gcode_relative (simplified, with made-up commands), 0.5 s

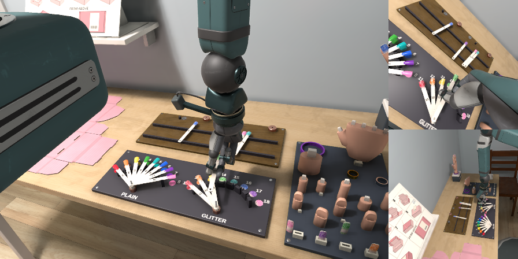R 362 -131 861, -52 2 -85, 85 -10 -52, 0, tips 43 47 119, 20 46 120, 5 40 63. Base. Camera -45 -256 1273, 76 33 -56, 34 -93 -9

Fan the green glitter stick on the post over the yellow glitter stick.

G91 G1 X-8.0 Y-10.2 Z-9.2 A-0.3 B0.2 C0.6 S0.0
